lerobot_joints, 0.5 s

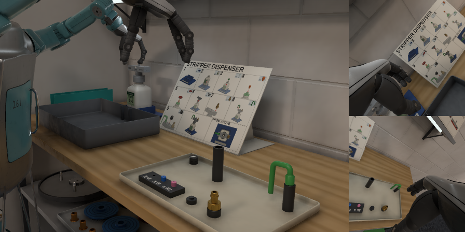R joints 122 61 -75 112 83 -94 50, 501 -280 334, 0 0 -100, 100 0 0, 96, tips 15 -12 123, 21 106 124, 4 106 125. L joints 139 85 -99 125 77 -92 57, 445 404 269, 1 0 -100, -94 -34 -1, 46, tips 15 -17 125, 24 -78 126, 7 -77 126. Torso joints 229. Base. Camera 470 -975 381, 10 97 -23, 100 -10 1
{"right_j1.pos": 122.4, "right_j2.pos": 60.8, "right_j3.pos": -74.7, "right_j4.pos": 112.1, "right_j5.pos": 83.3, "right_j6.pos": -94.2, "right_j7.pos": 50.1, "right_grip.pos": 100, "right_thumb_x.pos": 15.1, "right_thumb_y.pos": -11.9, "right_thumb_z.pos": 123.1, "right_index_x.pos": 21.2, "right_index_y.pos": 105.6, "right_index_z.pos": 124.3, "right_middle_x.pos": 4.1, "right_middle_y.pos": 106.2, "right_middle_z.pos": 125.3, "left_j1.pos": 138.7, "left_j2.pos": 85.1, "left_j3.pos": -99.2, "left_j4.pos": 125.3, "left_j5.pos": 76.5, "left_j6.pos": -91.8, "left_j7.pos": 57.0, "left_grip.pos": 48, "left_thumb_x.pos": 15.3, "left_thumb_y.pos": -16.5, "left_thumb_z.pos": 124.8, "left_index_x.pos": 23.9, "left_index_y.pos": -77.5, "left_index_z.pos": 125.7, "left_middle_x.pos": 6.6, "left_middle_y.pos": -77.2, "left_middle_z.pos": 125.7, "t1.pos": 229.0, "forward.pos": 0.0, "left.pos": 0.0, "turn_left.pos": 0.0}

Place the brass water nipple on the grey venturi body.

{"right_j1.pos": 122.4, "right_j2.pos": 60.8, "right_j3.pos": -74.6, "right_j4.pos": 112.2, "right_j5.pos": 83.4, "right_j6.pos": -94.2, "right_j7.pos": 50.1, "right_grip.pos": 100, "right_thumb_x.pos": 15.0, "right_thumb_y.pos": -11.9, "right_thumb_z.pos": 123.1, "right_index_x.pos": 21.2, "right_index_y.pos": 105.6, "right_index_z.pos": 124.3, "right_middle_x.pos": 4.0, "right_middle_y.pos": 106.1, "right_middle_z.pos": 125.3, "left_j1.pos": 143.7, "left_j2.pos": 68.9, "left_j3.pos": -109.5, "left_j4.pos": 123.5, "left_j5.pos": 77.8, "left_j6.pos": -87.4, "left_j7.pos": 71.9, "left_grip.pos": 48, "left_thumb_x.pos": 16.1, "left_thumb_y.pos": -15.8, "left_thumb_z.pos": 124.8, "left_index_x.pos": 23.9, "left_index_y.pos": -78.1, "left_index_z.pos": 125.7, "left_middle_x.pos": 6.7, "left_middle_y.pos": -77.3, "left_middle_z.pos": 125.7, "t1.pos": 229.2, "forward.pos": 0.1, "left.pos": -0.1, "turn_left.pos": 0.0}
